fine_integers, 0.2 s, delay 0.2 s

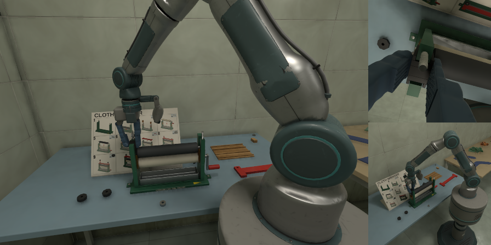R 289 461 191, 0 -1 -100, 22 -97 0, 25. Base. Camera -294 220 481, 94 8 -33, 8 -100 -2
28901,46091,19089,31172,3513,-79,2454,0,0,0

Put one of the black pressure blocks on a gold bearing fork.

28889,46058,18999,31155,3510,-93,3866,4,1,0
